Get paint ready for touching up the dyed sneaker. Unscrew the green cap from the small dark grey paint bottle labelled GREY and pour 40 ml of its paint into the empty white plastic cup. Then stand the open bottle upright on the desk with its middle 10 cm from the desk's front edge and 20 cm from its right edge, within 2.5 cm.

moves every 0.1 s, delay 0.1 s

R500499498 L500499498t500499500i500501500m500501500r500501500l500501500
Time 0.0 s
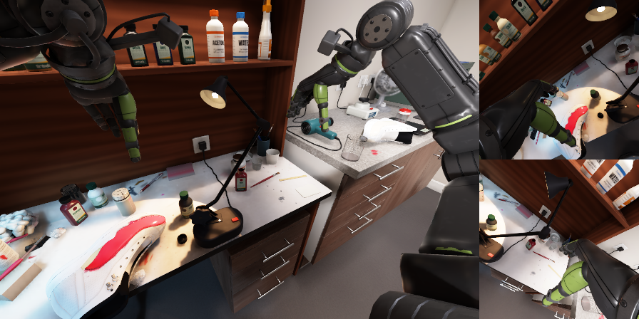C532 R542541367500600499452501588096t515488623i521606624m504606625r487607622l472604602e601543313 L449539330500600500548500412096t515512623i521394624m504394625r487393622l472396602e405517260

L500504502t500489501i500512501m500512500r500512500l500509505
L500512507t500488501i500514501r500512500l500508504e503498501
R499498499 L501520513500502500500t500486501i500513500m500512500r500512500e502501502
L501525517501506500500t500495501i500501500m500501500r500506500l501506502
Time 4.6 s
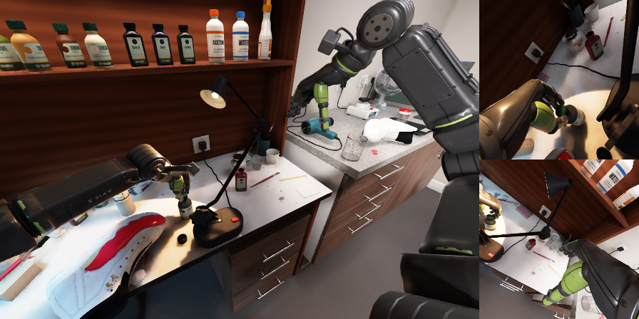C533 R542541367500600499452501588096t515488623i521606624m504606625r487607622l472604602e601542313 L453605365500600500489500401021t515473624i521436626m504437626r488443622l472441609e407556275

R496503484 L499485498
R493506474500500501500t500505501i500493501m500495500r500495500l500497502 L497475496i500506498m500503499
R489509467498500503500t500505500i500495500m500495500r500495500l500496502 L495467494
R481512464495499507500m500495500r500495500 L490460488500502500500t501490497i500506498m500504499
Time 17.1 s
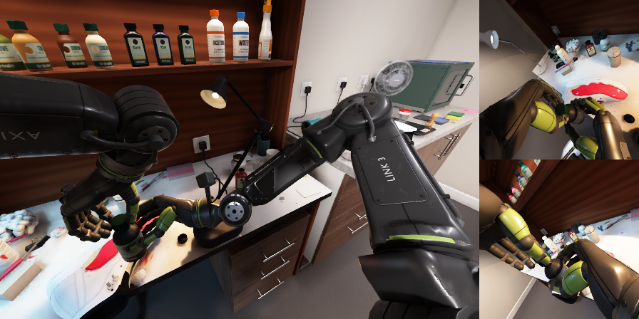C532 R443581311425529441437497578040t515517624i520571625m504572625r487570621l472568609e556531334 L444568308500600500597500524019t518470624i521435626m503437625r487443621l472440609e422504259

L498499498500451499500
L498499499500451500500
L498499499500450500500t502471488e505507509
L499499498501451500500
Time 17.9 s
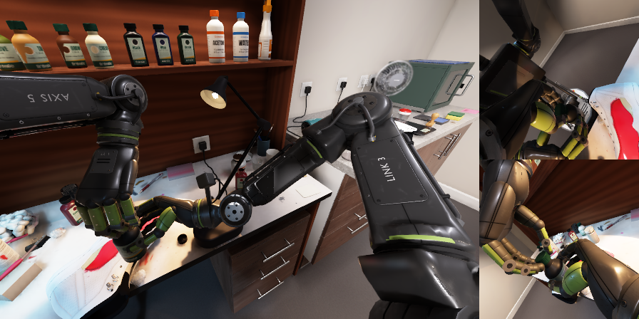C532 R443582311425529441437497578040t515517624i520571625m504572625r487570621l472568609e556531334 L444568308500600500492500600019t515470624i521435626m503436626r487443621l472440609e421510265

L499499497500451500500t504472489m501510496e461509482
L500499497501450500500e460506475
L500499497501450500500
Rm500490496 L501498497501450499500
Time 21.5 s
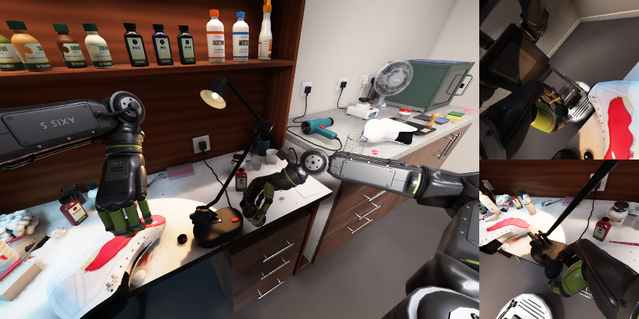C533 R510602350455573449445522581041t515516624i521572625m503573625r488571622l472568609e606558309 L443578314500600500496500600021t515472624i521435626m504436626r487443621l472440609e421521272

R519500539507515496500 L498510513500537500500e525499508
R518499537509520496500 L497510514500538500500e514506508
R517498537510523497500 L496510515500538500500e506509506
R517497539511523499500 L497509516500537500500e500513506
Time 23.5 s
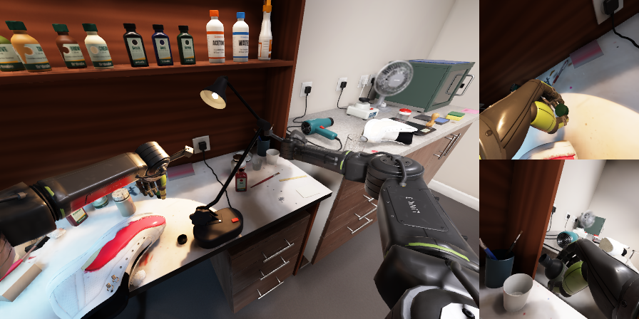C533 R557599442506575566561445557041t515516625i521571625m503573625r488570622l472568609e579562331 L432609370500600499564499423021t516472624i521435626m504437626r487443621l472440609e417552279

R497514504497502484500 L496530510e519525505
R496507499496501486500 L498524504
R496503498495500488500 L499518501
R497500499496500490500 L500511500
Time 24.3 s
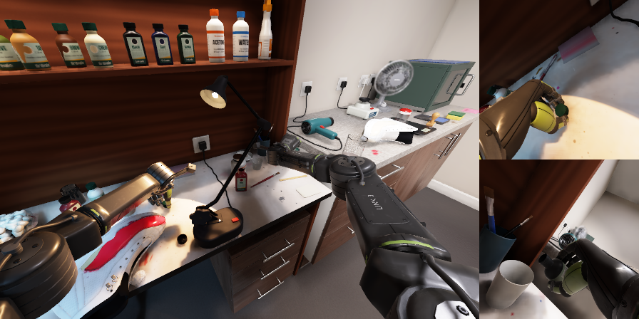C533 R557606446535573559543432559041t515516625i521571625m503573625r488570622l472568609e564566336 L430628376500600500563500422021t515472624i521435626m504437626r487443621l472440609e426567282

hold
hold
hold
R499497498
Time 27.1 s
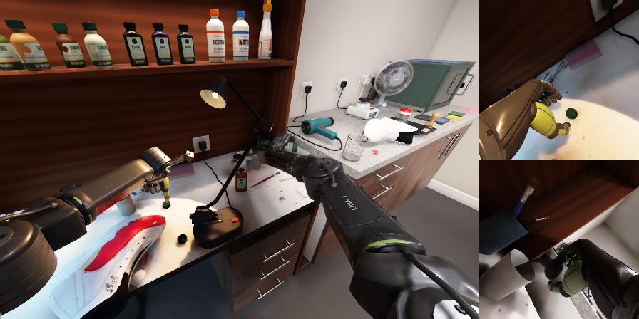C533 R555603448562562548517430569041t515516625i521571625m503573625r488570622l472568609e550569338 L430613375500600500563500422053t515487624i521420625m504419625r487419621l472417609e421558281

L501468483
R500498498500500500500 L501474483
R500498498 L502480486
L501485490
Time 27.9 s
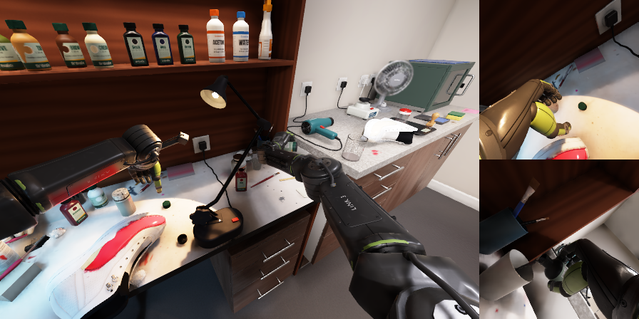C533 R555603448562562548516430569041t515516625i521571625m503573625r488570622l472568609e549569338 L431595366500600500563500422052t515487624i521420625m504419625r487419621l472417609e412547277

hold
hold
hold
R500499498500500501500
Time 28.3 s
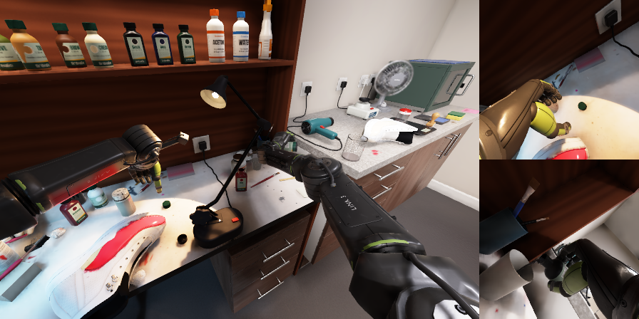C533 R555603448562562548516430569041t515516625i521571625m503573625r488570622l472568609e549569338 L431596366500600500563500422052t515487624i521420625m504419625r487419621l472417609e412547277

R501504497502500506500
R502508497504500510500
R503505497505500512500
R503501497505500513500
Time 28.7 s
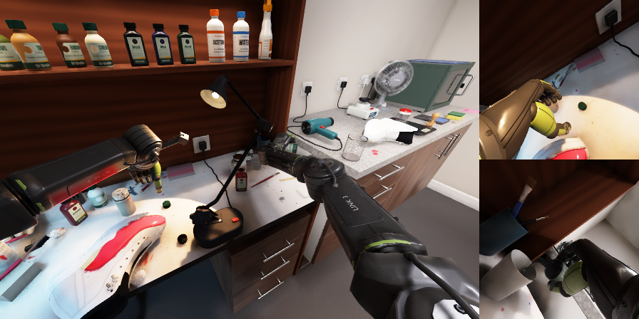C533 R555605448557565550522429567041t515516625i521571625m503573625r488570622l472568609e551570338 L431596366500600500563500422052t515487624i521420625m504419625r487419621l472417609e412547277

R503498497505500513500
R502497497505500512500e510496499
R502497497505500513500
R503498496505500515500
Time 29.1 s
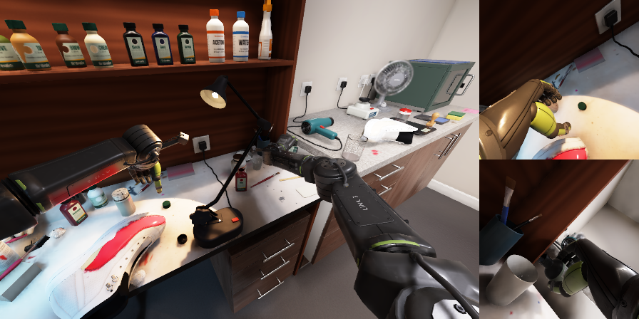C533 R556606448542571556537430561041t515516625i521571625m503573625r488570622l472568609e558568337 L431596366500600500563500422052t515487624i521420625m504419625r487419621l472417609e412547277

R503498496506500515500
R502497497506500513500
R501498498503500508500
hold
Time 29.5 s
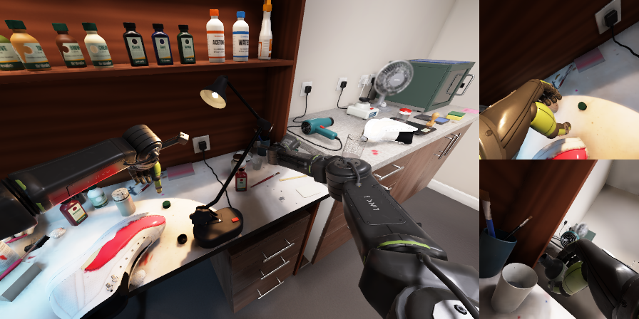C533 R557607448527574562551434556041t515516625i521571625m503573625r488570622l472568609e564568336 L431595366500600500563500422052t515487624i521420625m504419625r487419621l472417609e412547277

hold
hold
hold
hold
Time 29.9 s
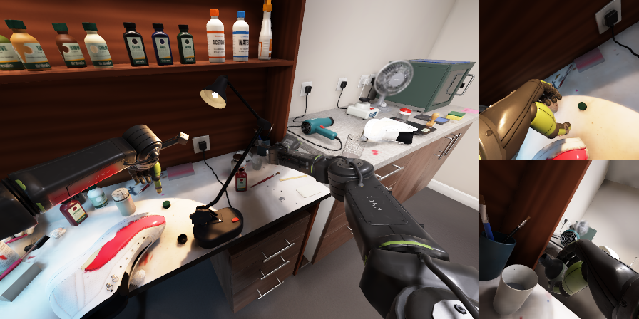C533 R557607448526574562551435556041t515516625i521571625m503573625r488570622l472568609e564568336 L431596366500600500563500422052t515487624i521420625m504419625r487419621l472417609e412548277

R498498499498500493500
R496499499495500485500
R495499499494499483500
R496499500494499485500
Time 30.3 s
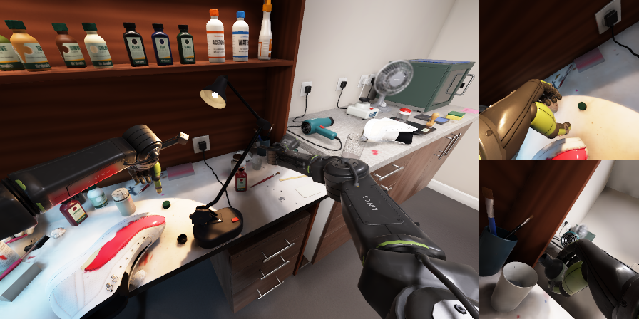C533 R556607448536573558542431560041t515516625i521571625m503573625r488570622l472568609e560568337 L431596366500600500563500422052t515487624i521420625m504419625r487419621l472417609e412548277

R498498500494500486500
R497498499495500486500
R497498499496500489500
R498497499497500491500
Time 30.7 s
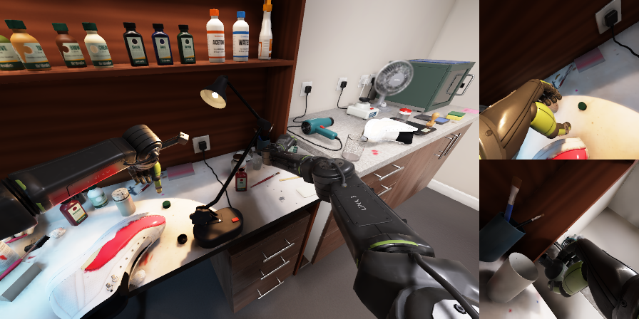C533 R556607448550569553528430565041t515516625i521571625m503573625r488570622l472568609e555569337 L431596366500600500563500422052t515487624i521420625m504419625r487419621l472417609e412547277

R498495499498500493500
R499492499498500493500
R498490499497500493500
R498489498498500493500
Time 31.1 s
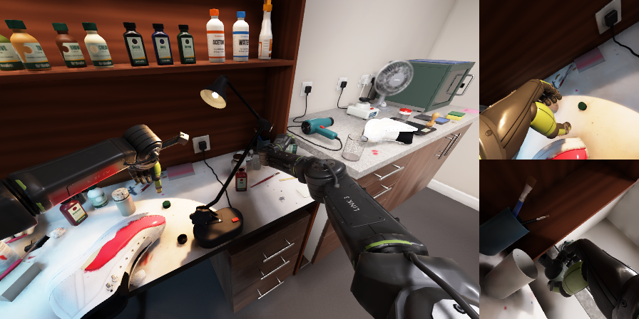C533 R555605448558565550520430568041t515516625i521571625m503573625r488570622l472568609e551570338 L431596366500600500563500422052t515487624i521420625m504419625r487419621l472417609e412547277

R499492498499500496500
hold
hold
R499498498
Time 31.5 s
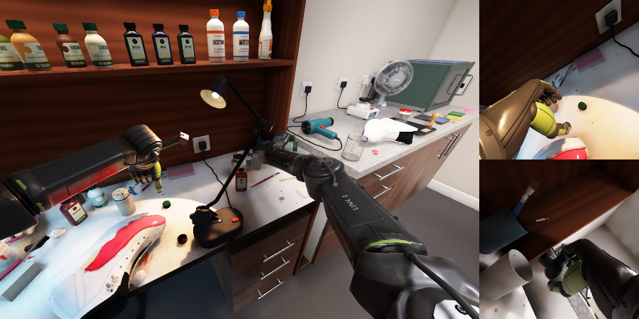C533 R555603448562562548516430570041t515516625i521571625m503573625r488570622l472568609e550569338 L431596366500600500563500422052t515487624i521420625m504419625r487419621l472417609e412547277

hold
R500499498
R501504497502500505500
R502509497504500510500
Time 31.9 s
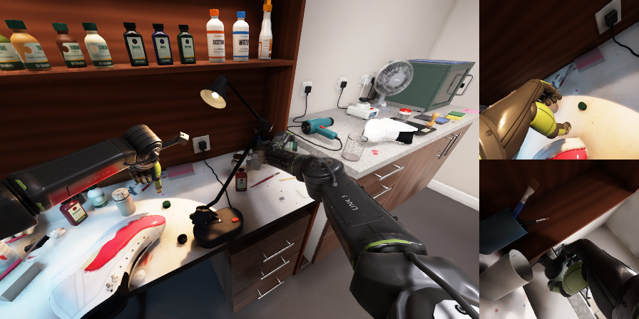C533 R555603448562562548516430570041t515516625i521571625m503573625r488570622l472568609e550569338 L431596366500600500563500422052t515487624i521420625m504419625r487419621l472417609e412547277

R503507497505500512500e507500499
R503502497505500513500e509497500
R502498496505500513500
R503498496505500513500
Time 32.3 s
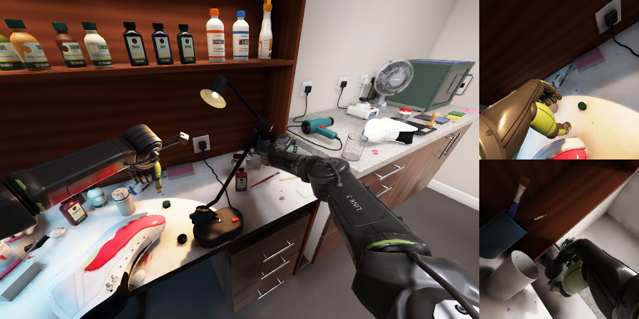C533 R556607448549569553530429564041t515516625i521571625m503573625r488570622l472568609e556568337 L431595366500600500563500422052t515487624i521420625m504419625r487419621l472417609e412547277

R503498497505500513500
R503497497505500514500
R503497497506500515500
R502498497506501514500
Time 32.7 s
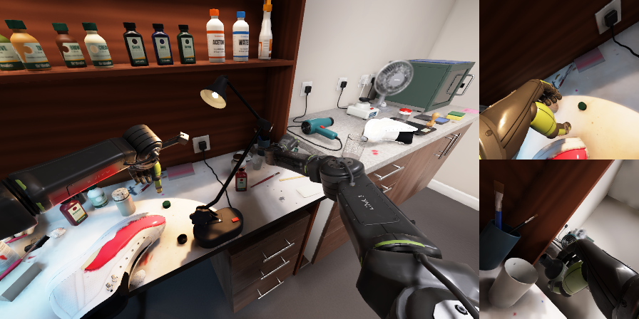C533 R557607448536573558542432560041t515516625i521571625m503573625r488570622l472568609e561568337 L431596366500600500563500422052t515487624i521420625m504419625r487419621l472417609e412547277

R501498498503500508500
R500498498501500503500
hold
hold
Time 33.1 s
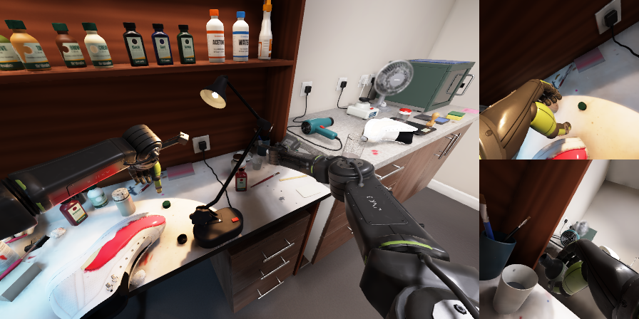C533 R557607448526574562551435556041t515516625i521571625m503573625r488570622l472568609e564568336 L431596366500600500563500422052t515487624i521420625m504419625r487419621l472417609e412548277

hold
hold
hold
hold
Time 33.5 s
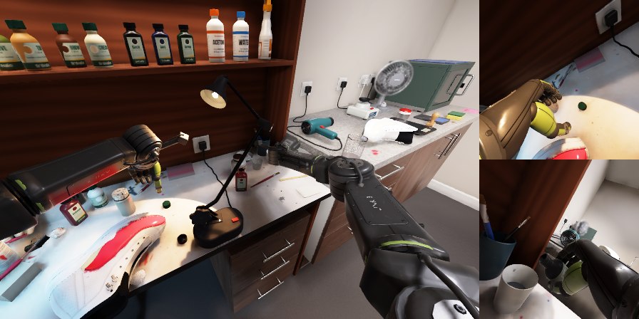C533 R557607448526574562551435556041t515516625i521571625m503573625r488570622l472568609e564568336 L431596366500600500563500422052t515487624i521420625m504419625r487419621l472417609e412548277

hold
hold
R499498499497500493500
R497498500494500485500
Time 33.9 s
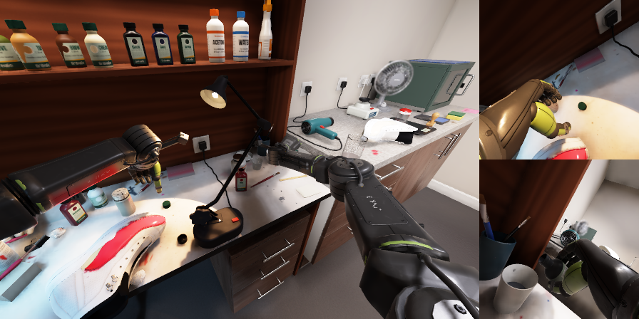C533 R557607448527574562551435556041t515516625i521571625m503573625r488570622l472568609e563568336 L431595366500600500563500422052t515487624i521420625m504419625r487419621l472417609e412547277

R495498500494500483500
R496498500494500483500
R497499500494499484500
R497498500494499485500
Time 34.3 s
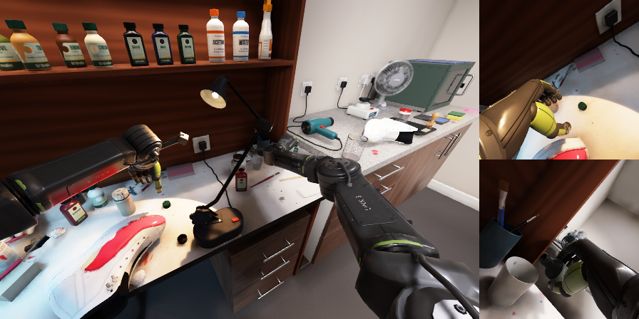C533 R556607448545571554533430563041t515516625i521571625m503573625r488570622l472568609e556569337 L431596366500600500563500422052t515487624i521420625m504419625r487419621l472417609e412547277

R497497499496500488500
R497496499497500491500
R499494499497500493500
R498491498498500494500
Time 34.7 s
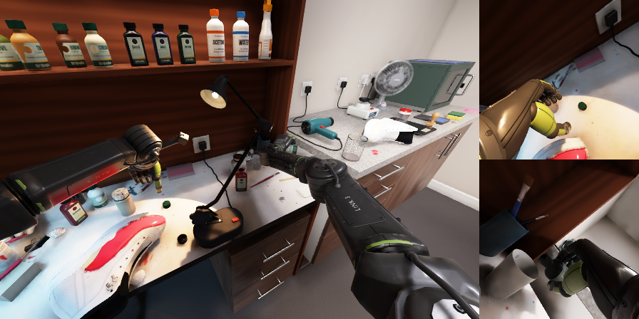C533 R555606448557565550521430568041t515516625i521571625m503573625r488570622l472568609e551570338 L431596366500600500563500422052t515487624i521420625m504419625r487419621l472417609e412547277

R499489498498500493500
R498490499498500493500
R499493499
R499496498
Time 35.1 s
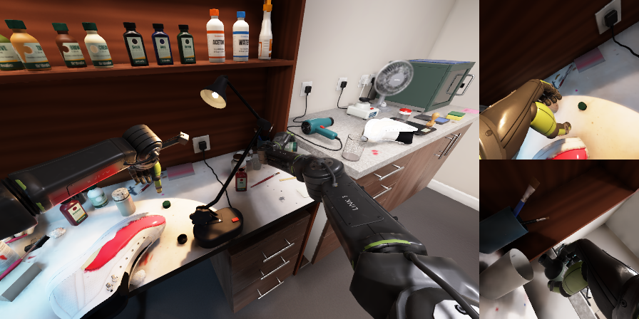C533 R555603449563561548515430570041t515516625i521571625m503573625r488570622l472568609e549569338 L431595366500600500563500422052t515487624i521420625m504419625r487419621l472417609e412547277

R500497498500500500500
hold
hold
R500499498
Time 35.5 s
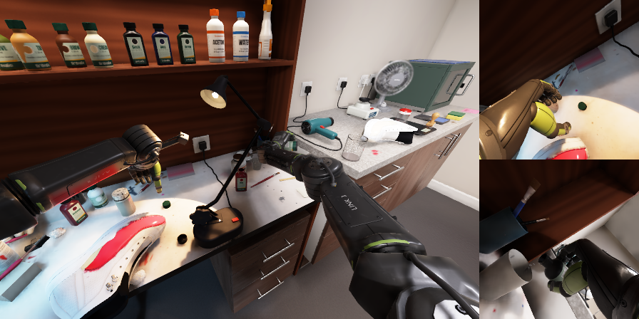C533 R555602449563561548515430570041t515516625i521571625m503573625r488570622l472568609e549569338 L431595366500600500563500422052t515487624i521420625m504419625r487419621l472417609e412547277

R501503497502500504500
R502508497503500508500
R503508497504500510500e503502501
R502505497504500510500
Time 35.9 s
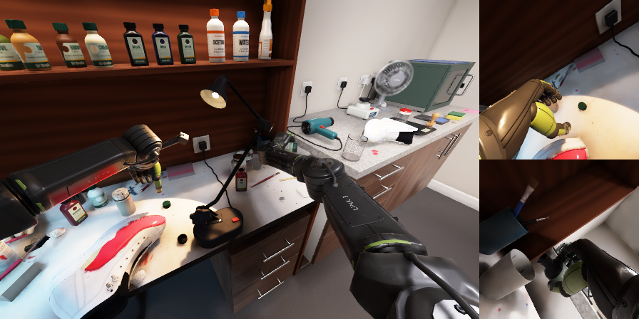C533 R555605448559564549519430569041t515516625i521571625m503573625r488570622l472568609e551569338 L431596366500600500563500422052t515487624i521420625m504419625r487419621l472417609e412547277

R502501496504500510500
R501499496504500510500
R502497497504500510500
R501497498504500510500
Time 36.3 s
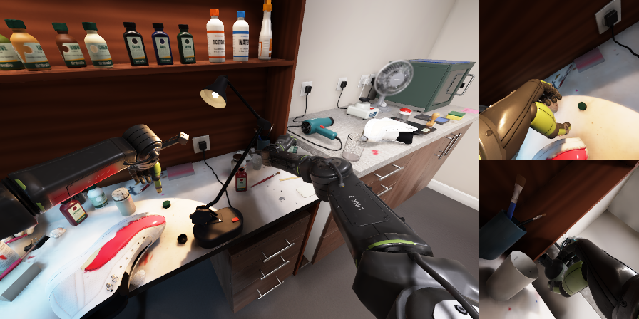C533 R556607448548570554531429564041t515516625i521571625m503573625r488570622l472568609e556568337 L431595366500600500563500422052t515487624i521420625m504419625r487419621l472417609e412547277

R502497498504500511500
R502497497504500512500
R503497497505500513500
R502499497505500512500
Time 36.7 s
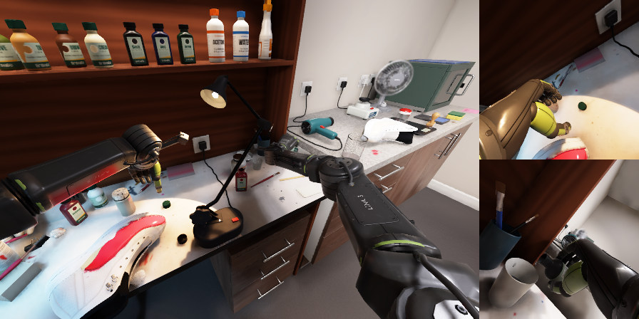C533 R556607448535573558543432560041t515516625i521571625m503573625r488570622l472568609e562568336 L431595366500600500563500422052t515487624i521420625m504419625r487419621l472417609e412547277

R502499497503500507500
hold
hold
hold
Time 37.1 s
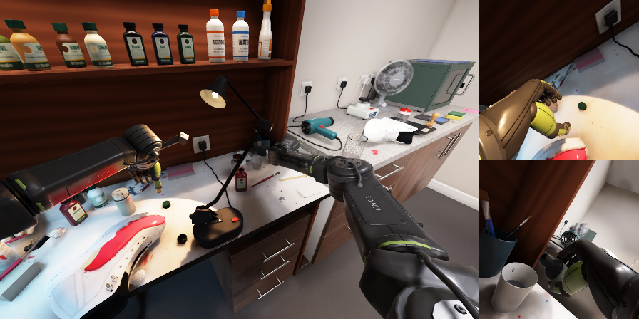C533 R557607448528574561549434557041t515516625i521571625m503573625r488570622l472568609e564568336 L431595366500600500563500422052t515487624i521420625m504419625r487419621l472417609e412547277

hold
hold
hold
hold
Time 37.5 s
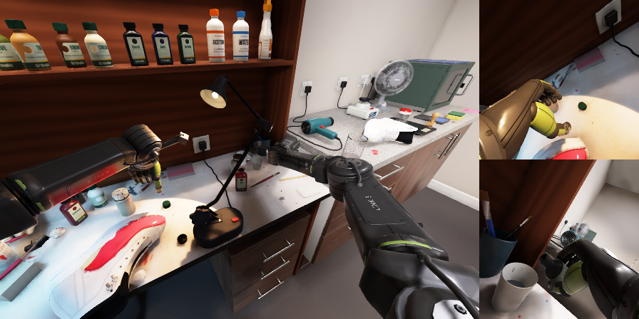C533 R557607448528574561549434557041t515516625i521571625m503573625r488570622l472568609e564568336 L431595366500600500563500422052t515487624i521420625m504419625r487419621l472417609e412547277

hold
hold
R503492492502501503500
R505486484504502507500
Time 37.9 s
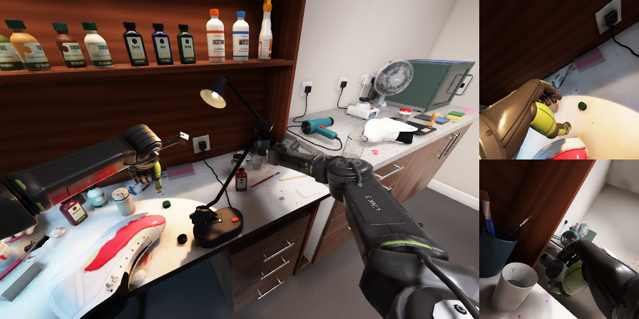C533 R557607447528574561549434557041t515516625i521571625m503573625r488570622l472568609e566567335 L431595366500600500563500422052t515487624i521420625m504419625r487419621l472417609e412547277

R505482476506503511500e530489491
R501481469508503514500e532490489
R496484464509504517500e531494486
R492488461510504519500e529497485
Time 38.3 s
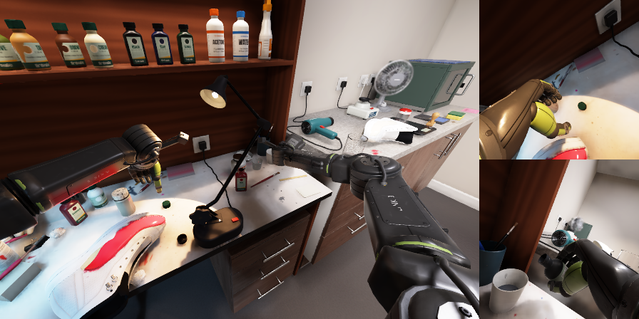C533 R558600437518571568563439548041t515516625i521571625m503573625r488570622l472568609e580563330 L431595366500600500563500422052t515487624i521420625m504419625r487419621l472417609e411547277

R489493461511504520500e523500487
R488498462511505520500
R486501465510505520500
R485506466510504520500
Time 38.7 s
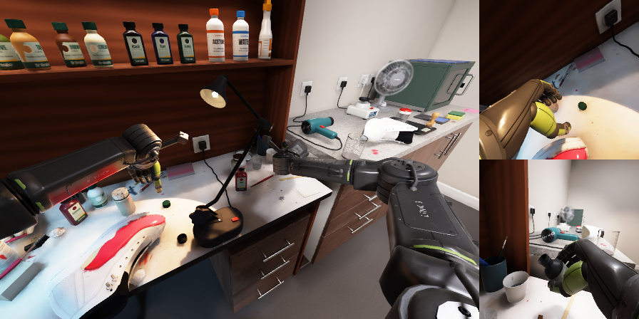C533 R553598423504564577580451536041t515516625i521571625m503573625r488570622l472568609e587563326 L431595366500600500563500422052t515487624i521420625m504419625r487419621l472417609e412547277

R486509469510504518500
R487510472509504516500
R489510473508503515500
R489511475507503514500e502515496
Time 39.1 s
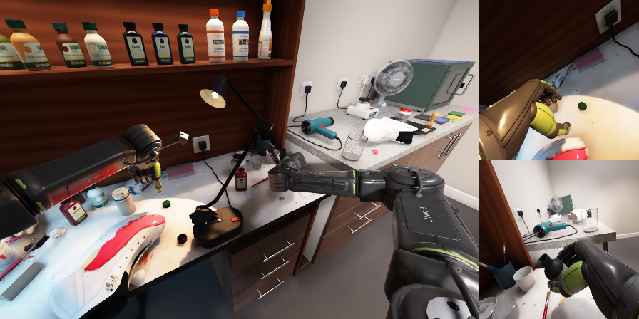C533 R547601410493551586592470525041t515516625i521571625m503573625r488570622l472568609e590567324 L431595366500600500563500422052t515487624i521420625m504419625r487419621l472417609e412547277

R491510478506502512500e501527493
R492510481506502511500e503537488
R495510484506502509500e501541485
R496512485505502509500e499542483
